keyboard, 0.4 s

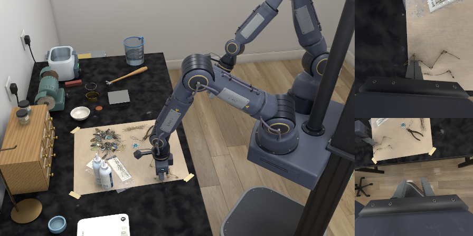R 153 968 1302, -40 89 -21, -19 15 97, 40. L -52 1138 975, 0 100 0, -12 0 99, 0. Camera 1936, 1 65 76, 100 -1 0

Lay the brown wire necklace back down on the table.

L> z32
